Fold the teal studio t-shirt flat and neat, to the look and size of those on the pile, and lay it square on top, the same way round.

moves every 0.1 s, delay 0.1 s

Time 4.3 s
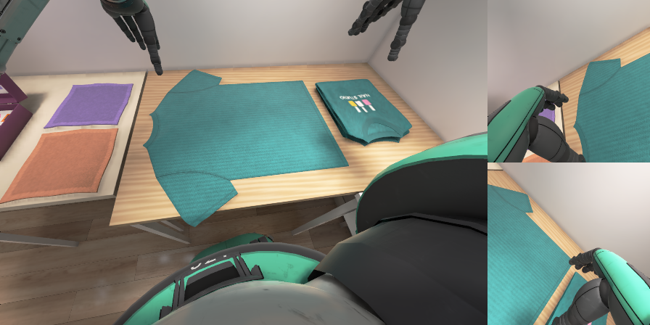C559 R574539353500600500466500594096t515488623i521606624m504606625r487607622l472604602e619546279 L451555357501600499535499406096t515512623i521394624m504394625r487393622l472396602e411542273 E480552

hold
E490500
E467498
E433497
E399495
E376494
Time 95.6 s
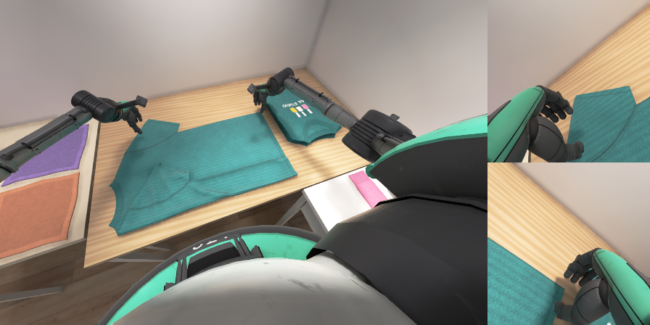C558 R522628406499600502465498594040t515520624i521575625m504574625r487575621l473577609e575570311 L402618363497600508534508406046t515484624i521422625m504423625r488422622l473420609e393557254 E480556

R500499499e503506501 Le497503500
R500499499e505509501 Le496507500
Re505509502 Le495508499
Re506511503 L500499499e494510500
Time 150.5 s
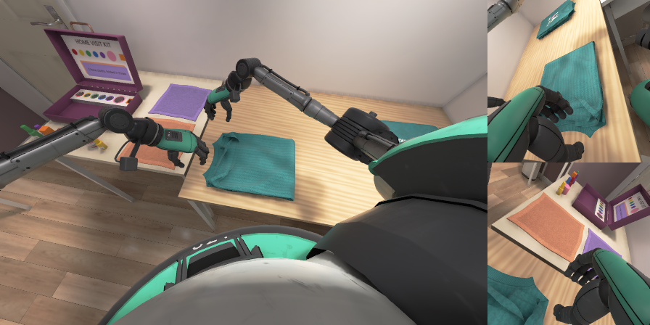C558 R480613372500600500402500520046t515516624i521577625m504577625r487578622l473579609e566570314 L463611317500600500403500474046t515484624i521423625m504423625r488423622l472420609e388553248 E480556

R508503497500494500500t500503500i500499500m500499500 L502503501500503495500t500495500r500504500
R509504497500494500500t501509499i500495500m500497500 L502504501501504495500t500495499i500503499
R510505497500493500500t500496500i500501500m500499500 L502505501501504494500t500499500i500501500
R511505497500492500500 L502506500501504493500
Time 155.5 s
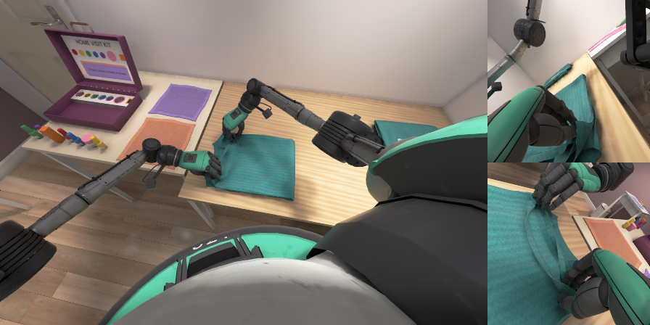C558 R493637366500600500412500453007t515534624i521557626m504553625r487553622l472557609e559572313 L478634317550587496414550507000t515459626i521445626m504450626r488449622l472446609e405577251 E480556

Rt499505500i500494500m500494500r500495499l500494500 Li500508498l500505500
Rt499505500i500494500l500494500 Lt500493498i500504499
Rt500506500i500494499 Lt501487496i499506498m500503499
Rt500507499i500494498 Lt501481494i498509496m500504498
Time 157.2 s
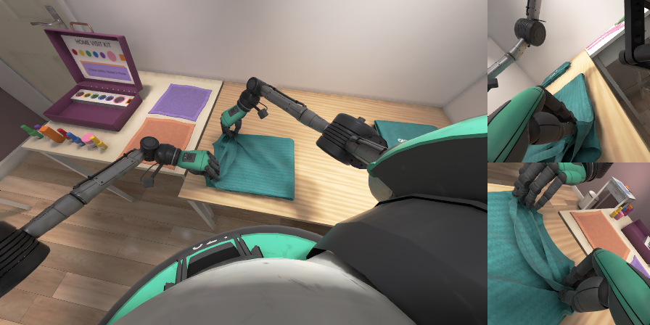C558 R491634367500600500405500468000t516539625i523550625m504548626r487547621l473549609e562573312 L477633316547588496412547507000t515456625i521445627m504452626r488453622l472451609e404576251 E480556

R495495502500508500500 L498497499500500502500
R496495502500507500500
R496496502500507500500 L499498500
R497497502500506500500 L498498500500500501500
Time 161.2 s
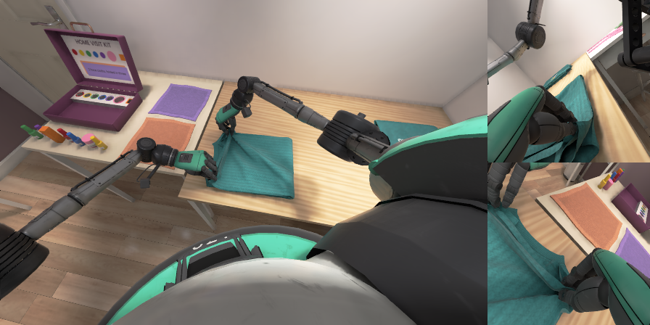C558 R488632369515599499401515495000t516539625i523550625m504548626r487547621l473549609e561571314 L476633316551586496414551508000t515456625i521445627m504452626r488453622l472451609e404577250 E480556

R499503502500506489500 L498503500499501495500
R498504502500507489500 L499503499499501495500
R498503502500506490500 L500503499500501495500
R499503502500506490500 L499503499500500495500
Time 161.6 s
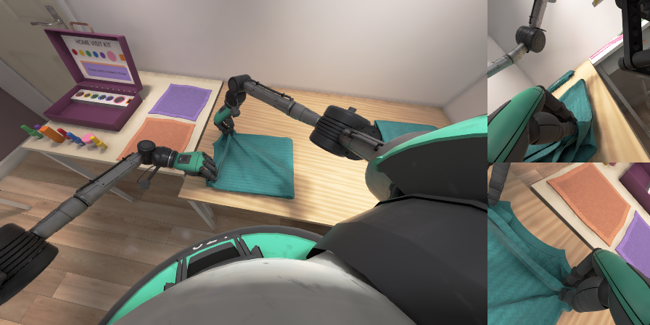C558 R488634370530595496405530504000t516539625i523550625m504548626r487547621l473549609e555569315 L475633315557582494418557508000t515456625i521445627m504452626r488453622l472451609e406578251 E480556

R499503503500506490500 L499503500499500495500
R498504502500506490500 L499503500499501495500
R498503502500506491500 L500502499500501496500e504501504
R499503502500505491500 L499502499500500496500e502500503
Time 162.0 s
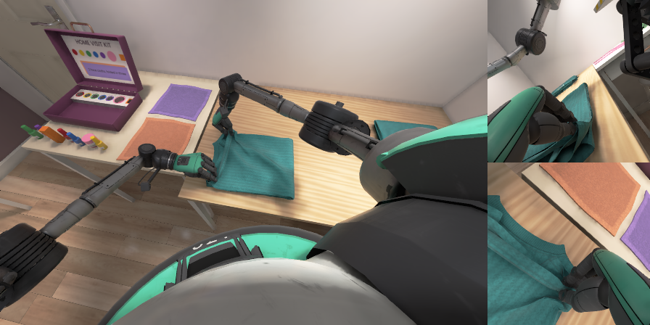C558 R488635371542590493410543511000t516539625i523550625m504548626r487547621l473549609e548567317 L475635315562578493423563508000t515456625i521445627m504452626r488453622l472451609e409580251 E480556

R500502502500504493500 L499502500500500497500e503501502
R500502501500503494500 L500502499499501497500
hold
hold
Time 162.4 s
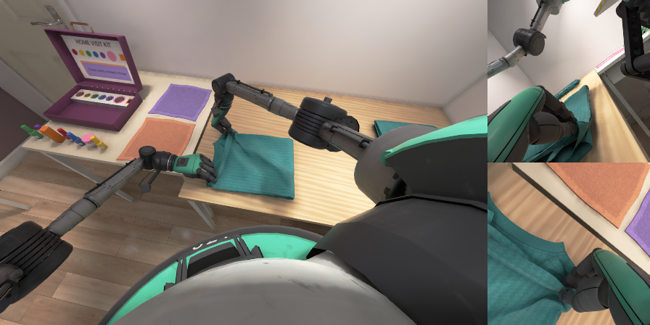C558 R488636371551585489416552517000t516539625i523550625m504548626r487547621l473549609e542565317 L475635315566575492426567509000t515456625i521444627m504452625r488453622l472451609e410580252 E480556

L500500500
hold
hold
R500499500500500502500t501515494i498492497m500496497r500501501l499501500 L500499500501500502500t502484494i500511496m500502498r500498500l500498501
R500499499501501504500t500503497i499503500m500507499r500508501l498508501 L500499500501500504500t501498498i500499499m499493501r499490501l499490501
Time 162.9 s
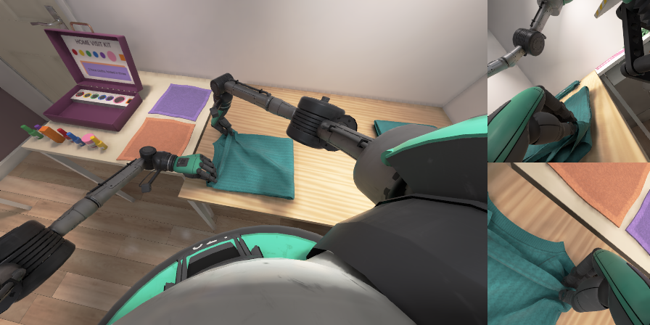C558 R488636371552585490417553517000t516539625i523550626m504548626r487547621l473549609e541565317 L475635315566574492426567509000t515456625i521444627m504452625r488453622l472451609e411581252 E480556

R501499499501501506500t499488499i500515501m500518499r499518501l498521501 L500498500501500505500t500514500i500494498m500483501r499480500l499480501
R501498499501500507500t500483500i499522500m500521501r500520500l500524500 L501498500500499505500t500523500i499489498m500480501r500479500l500478500
R502498499501500507500t500482501i499521499m500514500r501514500 L501497500501500506500t501523499i500485498m500486499r501485500l501485499
R501498499502500508500t500490501i499512499m500510500r501508499 L501497500501500506500t500513499i500488500m500489499r501492500
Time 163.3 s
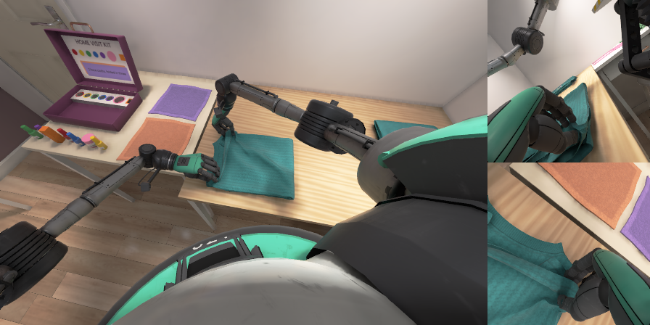C558 R488636371544589491413545518023t515528624i522565626m504566626r487565622l471570610e546567317 L475635315561579493422561509019t515470625i521437625m504436626r487433622l471431610e408579251 E480556

R501499499502500508500t500496500m500505499r500506499l501502499 L500497500501500507500t500504499i500494500m500495499l501497499
R501499499502500508500 L500498499501500507500i500499501
R501499499502500509500r500503500 L500498499501500507500
R502499499502500510500 L500498500501500507500
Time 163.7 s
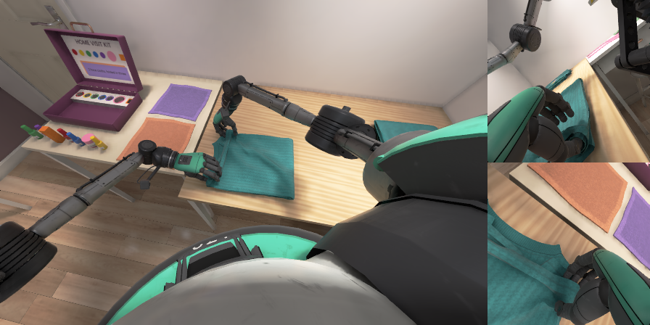C558 R488635371534594493408534520036t515521625i521572626m504572625r487572621l473574609e553569315 L475635315553585494416553510034t515478624i521428625m504429625r488428622l472426609e406577251 E480556

R502499499502500510500 L501498501501500508500
R502499499502500510500 L500499500501500509500
R500500499501500509500 L499499500501499508500
R500501500501500508500 L498499500501499507500
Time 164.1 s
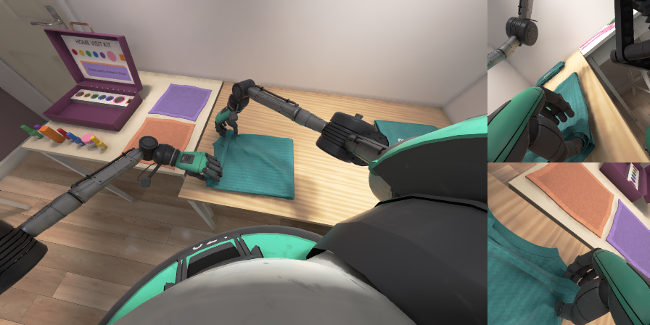C558 R488635371520598496404520520036t515521625i521572626m504573625r488573621l473575609e561572313 L474634315542590495410543511034t515478624i521429626m504429625r488428622l472426609e403575251 E480556

R497501499502500508500 L497499500500499506500
R497502499502500509500 L494500501500499506500e494491503
R495502499502500509500 L492500502501499507500
R495502500502500508500 L490500502501499507500
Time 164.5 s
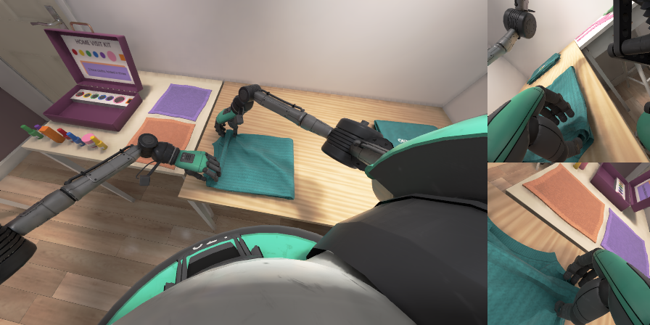C558 R486636371508600498402508520036t515521625i521572626m504573625r488573621l473575609e565575311 L472634316534594496407534510034t515478624i521429626m504429625r488428622l472426609e401572252 E480556

R493501500501500506500 L489500502501499506500
R492501500501500504500e498500500 L488501502501499506500
R489501501e494498502 L488501502501500507500
R487500502500500501500 L488500503500499507500
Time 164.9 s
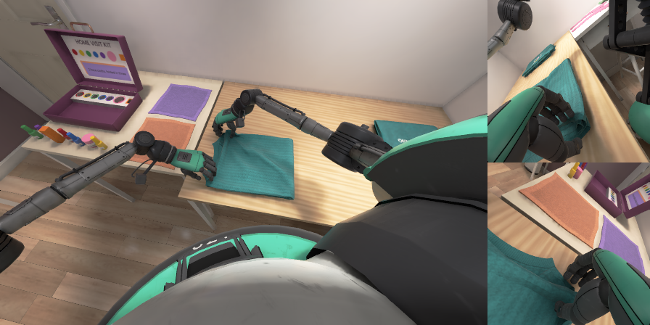C558 R483637371501600500402500520037t515521625i521572626m504573625r488573621l473575609e565576309 L467635316525597498404525509034t515478624i521429626m504429625r488428622l472426609e399569252 E480556

R485500502 L490500502500498506500
R485500503 L491498502500496506500
R485500503t500501500 L492495501500494506500
R486500503 L491491501500492505500
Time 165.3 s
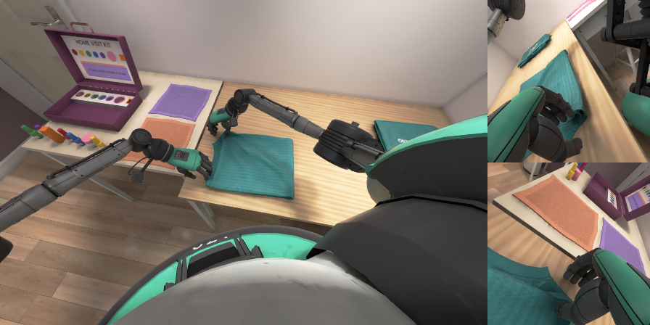C558 R477637372500600500402500520037t515521625i521572626m504573625r488573621l473575609e560576311 L463635317516599499401516505034t515478624i521429626m504429625r488428622l472426609e397567252 E480556

R487500503 L492487501500491505500
R489499503 L493484501500491505500
R492498503 L495483500500491505500
R493495502 L497484500500491504500
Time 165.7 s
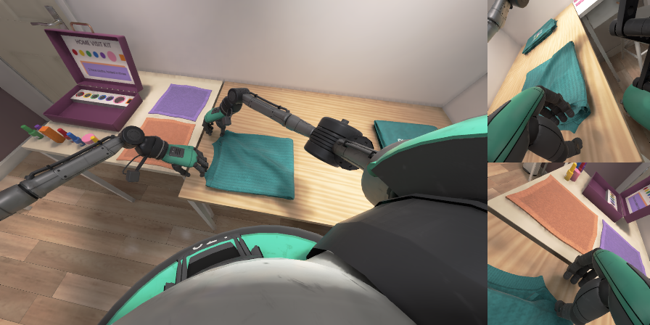C558 R472637373500600500402500520036t515521625i521572626m504573625r488573621l473575609e554575312 L460629318509600500401509493034t515478624i521429626m504429625r488428622l472426609e393563249 E480556

R495491502 L499486500500489503500
R495486501 L500488500500487502500
R496483501 L501488500499486501500
R498482500 L502488499499486501500
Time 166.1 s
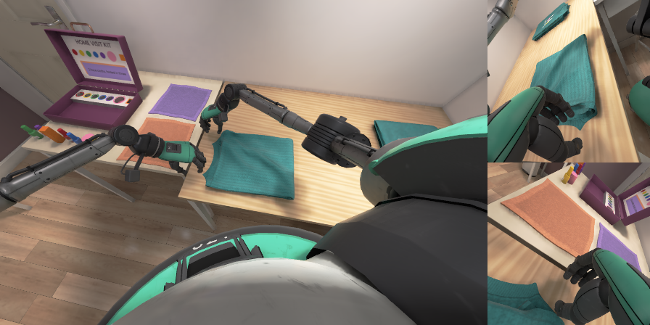C558 R470633374500600500402500520036t515521625i521572626m504573625r488573621l473575609e552574313 L459624318505600501403505476034t515478624i521429626m504429625r488428622l472426609e389559246 E480556

R500484500 L503489499500486501500e493490495
R502486500 L503490499500486501500
R503487499500499500500 L504490500500487501500
R505488499 L504490499499487501500
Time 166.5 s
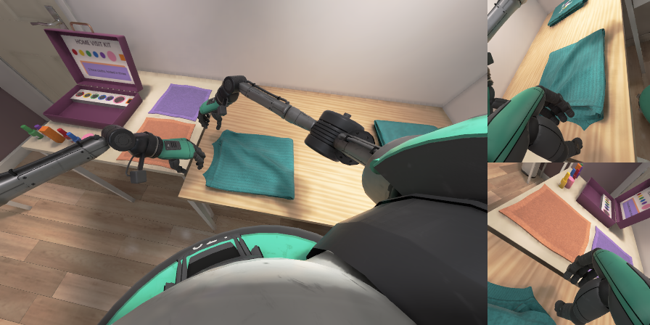C558 R470626374500600500402500520036t515521625i521572626m504573625r488573621l473575609e554572314 L460619318503600501410503458034t515478624i521429626m504429625r488428622l472426609e386555244 E480556

R507489499500499500500 L505491499499487501500
R509490498 L506492499500488500500
R510490498500499500500 L507492499500489500500
R511491498 L506492499500489501500
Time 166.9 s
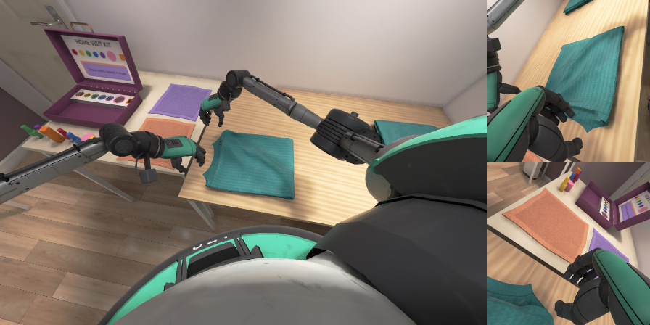C558 R473622373500600500402500519036t515521625i521572626m504573625r488573621l473575609e557571314 L462616318502600501418502442034t515478624i521429626m504429625r488428622l472426609e385554243 E480556

R512491498500499500500 L506492499499489501500
R512491498499499500500 L507493498499490500500
R511492498 L508494498500491500500
R511493497 L508494498500491501500
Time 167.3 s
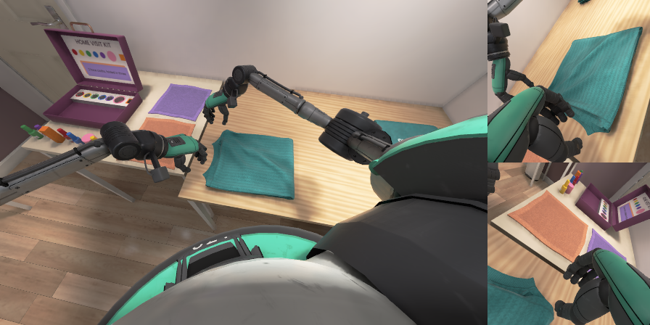C558 R477618373500600500402500518036t515521625i521572626m504573625r488573621l473575609e562571314 L465613317501600500428501431034t515478624i521429626m504429625r488428622l472426609e385554243 E480556

R511494497500499500500 L507494499500492501500
R511495498 L506495499500493500500
R507497499 L504497499
hold
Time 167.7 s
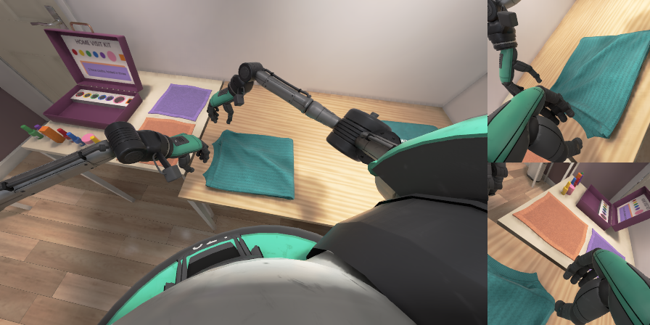C558 R482616372500600500401500517036t515521625i521572626m504573625r488573621l473575609e567571313 L467611317500600500436500423034t515478624i521429626m504429625r488428622l472426609e386555244 E480556

hold
L499500500
hold
hold
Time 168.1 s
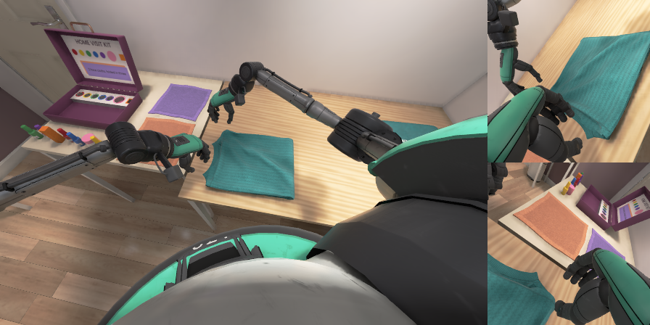C558 R482616372500600500401500517036t515521625i521572626m504573625r488573621l473575609e567571313 L468611316500600500436500423034t515478624i521429626m504429625r488428622l472426609e386555244 E480556

R500500500t500495500i500505500m500505500r500505500l500505500 L500500500500497500500t500506501i500494500m500494501r500494499l500494500
R500501500500500499500t500492500i500508500m500508500r500508500l500507500 L500500499499493500500t500509501i500491500m500491501r500491499l500491500
L500500498499491500500t500508500m500492500
R500501500499500499500l500504500 L500500498499490499500r500496500
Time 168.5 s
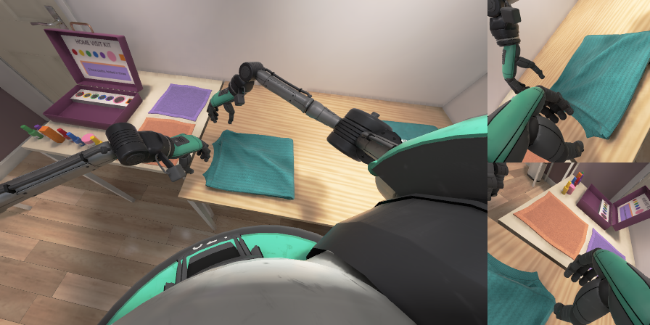C558 R482616372501600500401501517047t515516625i521578626m504578625r487579622l473580609e567570313 L467611316500600499441500420047t515484625i521422626m504422626r488422621l472419609e386556244 E480556

R500502500 L500500498500489499500e500501499
R500502500 L501500498500489499500
R500502500 L500500498499488500500
R500502500499500499500 L501501498499488500500
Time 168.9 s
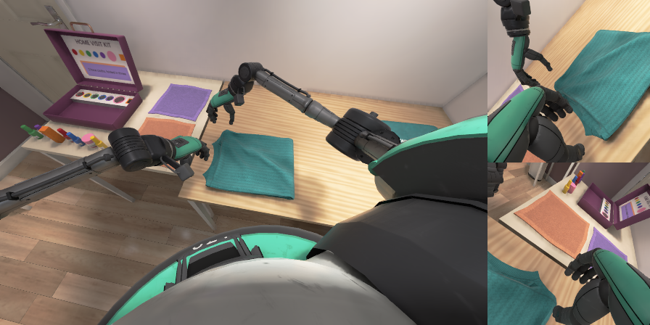C558 R482617372501600499401501517052t515514625i521580626m504580625r487581621l473583609e566570313 L467611316502600499454500411052t515487624i521420626m504420625r488419621l472417609e387556244 E480556

R500502500 L501500499499487499500
R500502500 L501501498499486499500
R500503500499500500500 L500501498499485499500
R500503500499500499500 L500501498500485499500
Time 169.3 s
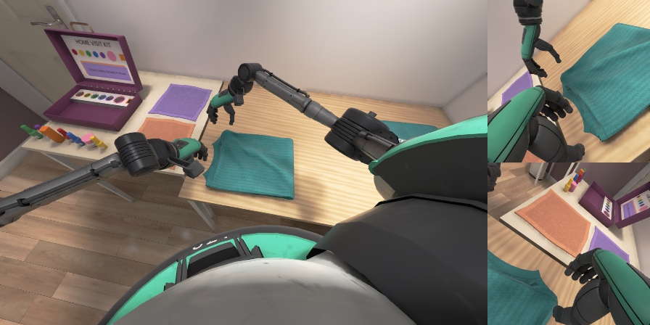C558 R482618372502600498401502517052t515514625i521580626m504581625r487581621l473583609e566570314 L468611315503600498472499404052t515487624i521420626m504420625r488419621l472417609e388559244 E480556

R500502500 L501502499499485499500
R500502500499500499500 L501502499499484500500
R500503500 L501502499499484500500
R500503501499500499500 L501502499499483499500
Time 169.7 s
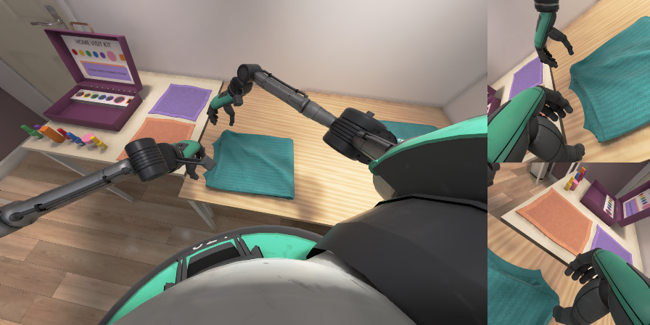C558 R482619372503600496402504517052t515514625i521580626m504581625r487581621l473583609e565570314 L468612314504600497494498400052t515487624i521420626m504420625r488419621l472417609e391563245 E480556

R500503500 L501503498499483499500
R500503500499500499500 L501503499499483499500e509507508
R500503500 L501503499499483499500
R500503500499500499500 L501503500499483499500
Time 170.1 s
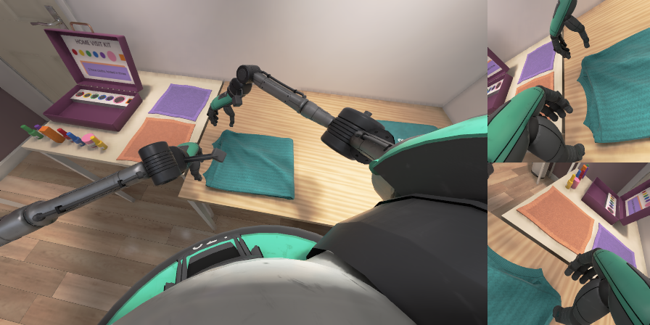C558 R482621372505600495402505517052t515514625i521580626m504581625r487581621l473583609e563570314 L468613314507600497518496402052t515487624i521420626m504420625r488419621l472417609e394567247 E480556

R500503500499500499500 L501503499499482499500
R500503500499500499500 L502503499499482499500
R500503500499501499500 L502503499499482499500
R500503500 L501503500499483500500
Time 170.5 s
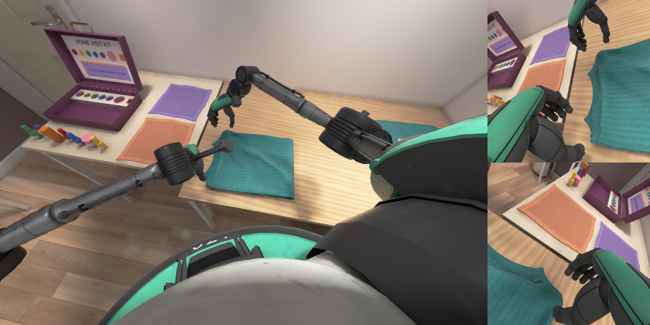C558 R482622372506600493402507517052t515514625i521580626m504581625r487581621l473583609e562570314 L469615314509600498542494410052t515487624i521420626m504420625r488419621l472417609e399571250 E480556

R501503501499500499500 L501504500499483500500
R501503501 L502504500499484499500
R500503500499500499500 L502504500499485498500e511506506
R499503499499500499500 L501505500500486498500
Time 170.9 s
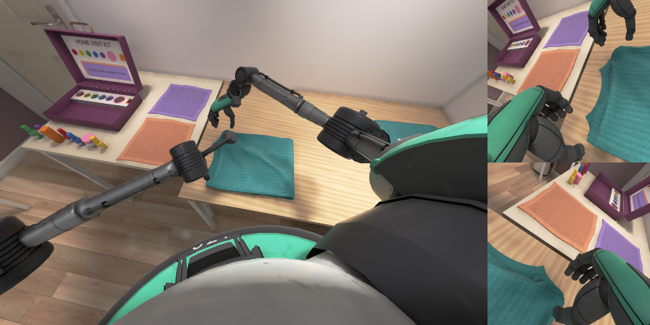C558 R482624372507599492402508517052t515514625i521580626m504581625r487581621l473583609e561570314 L470616314511599499562492422052t515487624i521420626m504420625r488419621l472417609e405576253 E480556

R499503500499500499500 L501506500500486499500
R500503500499500499500 L502506501500486499500
R501503500 L502506501500486499500
R501502500499500499500 L502507501500486499500
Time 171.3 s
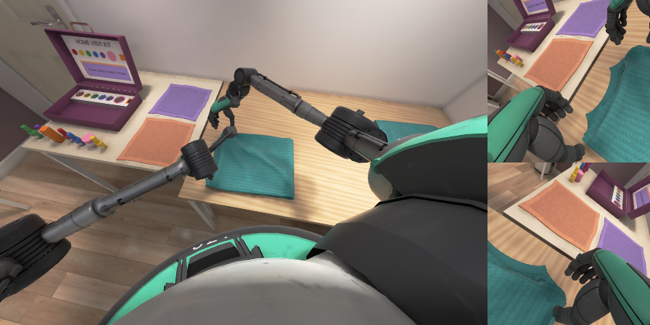C558 R482625372509599491402510517052t515514625i521580626m504581625r487581621l473583609e560570315 L470619314513599501577491436052t515487624i521420626m504420625r488419621l472417609e410578254 E480556

R500502500 L502507501500487499500
R499502500499500499500 L502507502500488499500
R500503500 L502507502500488498500
R500503501 L502507502500488498500
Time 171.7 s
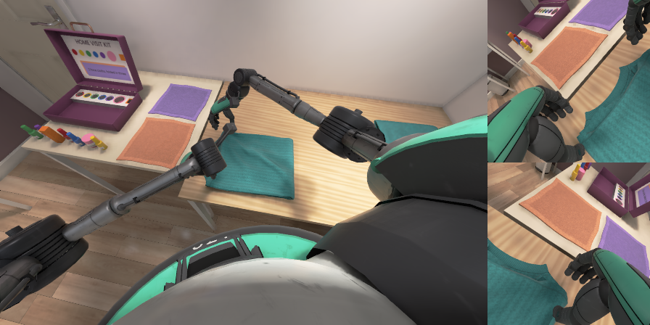C558 R482626372510599489402512517052t515514625i521580626m504581625r487581621l473583609e559570315 L471622315514599503587490451052t515487624i521420626m504420625r488419621l472417609e415582255 E480556

R500502500500500499500 L502507502500489499500
R500502500499500499500 L502507502500489499500e509503504
R500502500 L502507502500490499500e506498506
R500502500 L501507501499490499500e503495508
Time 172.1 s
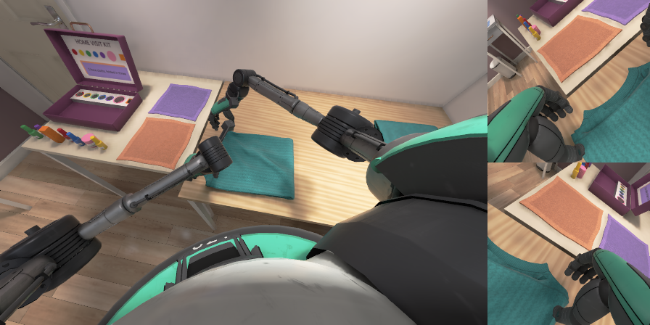C558 R483627372511599488402513517052t515514625i521580626m504581625r487581621l473583609e558570315 L472625316515599506593488466052t515487624i521420626m504420625r488419621l472417609e419584255 E480556

R500501500500500499500 L502505502500491499500e503494509
R500502500 L502505501500492499500e502496508
R500501500 L501505502500493499500e503496506
R500501500499500500500 L501504501500493499500e503497505
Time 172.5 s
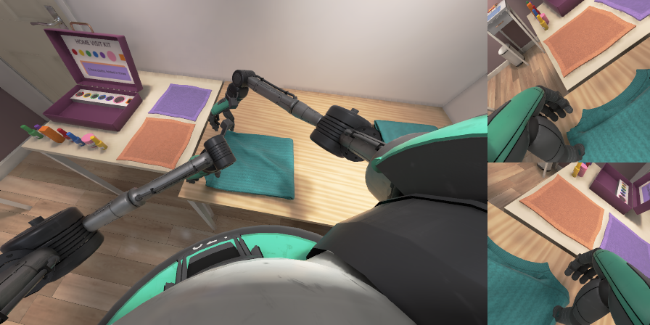C558 R482628372512599488402514517052t515514625i521580626m504581625r487581621l473583609e557570315 L473627316515599507597487478052t515487624i521420626m504420625r488419621l472417609e421582259 E480556

L501502500
hold
L500500500
hold
R500500500
R500502500 L500501500
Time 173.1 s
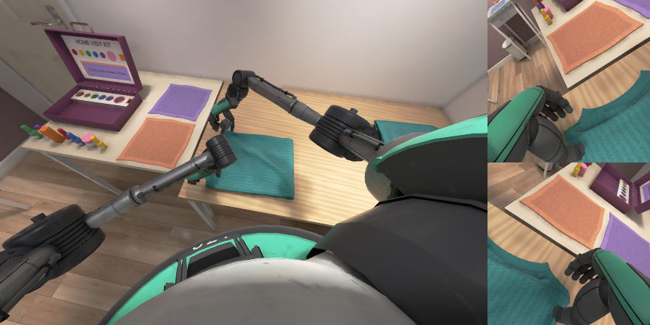C558 R482628372512598487402514517052t515514625i521580626m504581625r487581621l473583609e556570315 L473628317516598508598486483052t515487624i521420626m504420625r488419621l472417609e421582260 E480556

R500504499 L500503500
R500505499 L500506500
R500506499 L500507499
R500507499 L500507499
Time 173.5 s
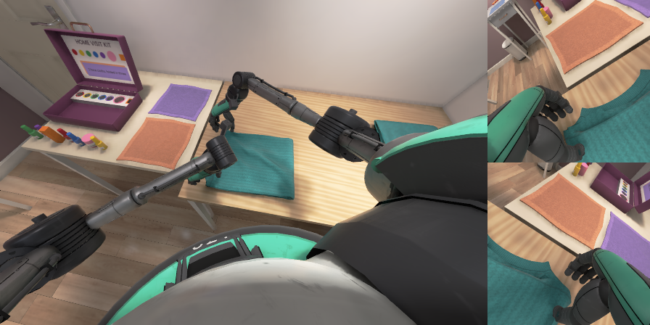C558 R482630372512598487402514517052t515514625i521580626m504581625r487581621l473583609e556570315 L473630317516598508598486483052t515487624i521420626m504420625r488419621l472417609e421582260 E480556

R500508499 L500507499
R499508499 L500508500
R499508499 L500509499
R500508499 L500509499
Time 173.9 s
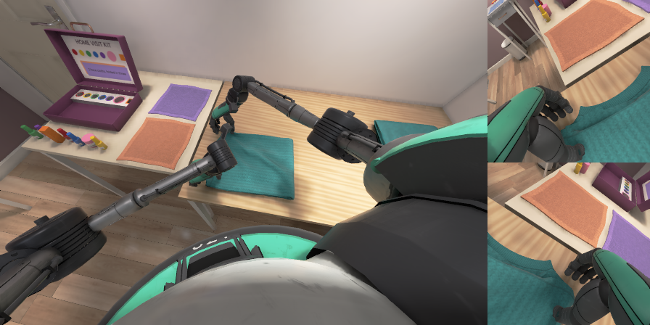C558 R482633372512598487402514516052t515514625i521580626m504581625r487581621l473583609e555571314 L473633317516598508598486483052t515487624i521420626m504420625r488419621l472417609e422583259 E480556

R500508499 L499509499
R500508499 L500508500
R500508499 L500508500
R500508499 L500507500
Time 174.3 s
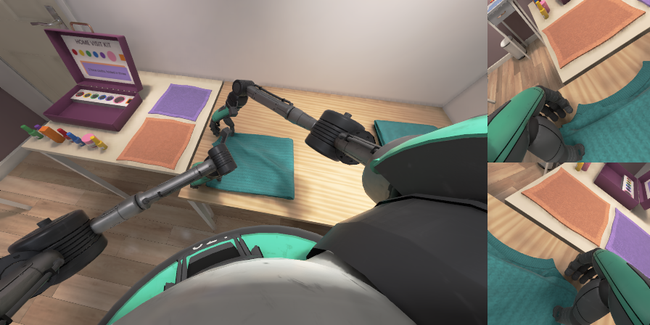C558 R482636371512598487402514517052t515514625i521580626m504581625r487581621l473583609e554572314 L473637316516598508598486483052t515487624i521420626m504420625r488419621l472417609e422584258 E480556

R499507499 L500507499
R499505499 L500506499
R500504499 L500505499
hold
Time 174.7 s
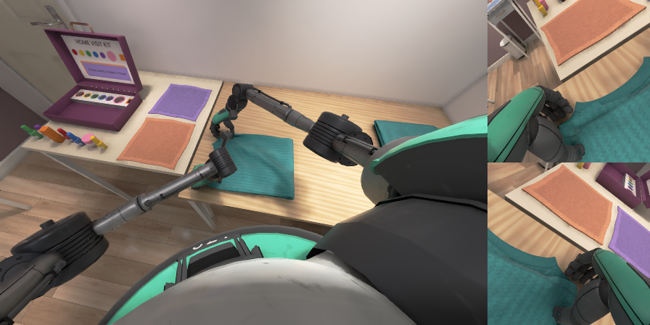C558 R482639371512599487402514517052t515513625i521580626m504580625r487581621l473583609e553573313 L473640316516598508598486483052t515487624i521420626m504420625r488419621l472417609e422584257 E480556

L500502500m500499501
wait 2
R502503499t500504500i500498500m500499501r500498500l500498500 L501503500t500497500i500502500m500501501r500502500l500503500
R503503499500500498500t500506500i500495500m500496501r500495500l500495500 L502503500t500494500i500505500m500504501r500505500l500506500
R504503499t500506500i500495500l500495500 L504503499499500499500t500495500i500505500l500506500
